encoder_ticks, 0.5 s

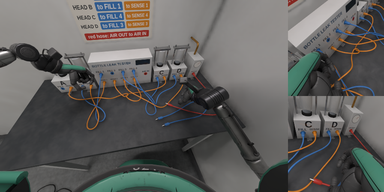R joints 0 33 -12 135 11 -83 67, 434 -194 929, 19 32 -93, 87 -50 1, 13, tips 17 27 106, 18 67 107, 6 43 74, -10 40 66, -21 39 59. L joints 99 81 -99 111 101 -56 14, 443 270 1004, -27 -24 -93, -92 34 18, 14, tips 17 -27 106, 17 -67 107, 7 -44 74, -10 -40 66, -21 -39 60. Torso joints 301. Base. Head 0 47. Camera 109 0 1350, 63 0 -78, 0 -100 0
2051,2423,1912,3583,2169,1102,2810,13,17,27,106,18,67,107,6,43,74,-10,40,66,-21,39,59,3170,2968,925,3313,3197,1407,2205,14,17,-27,106,17,-67,107,7,-44,74,-10,-40,66,-21,-39,60,301,0,0,2048,2049,2583

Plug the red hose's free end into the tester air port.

2004,2420,1886,3603,2129,1133,2821,14,18,26,107,18,67,107,6,43,74,-10,40,65,-21,39,59,3170,2969,925,3314,3196,1407,2206,14,17,-27,106,17,-67,107,7,-44,75,-10,-41,66,-22,-39,59,301,0,0,2048,2049,2583
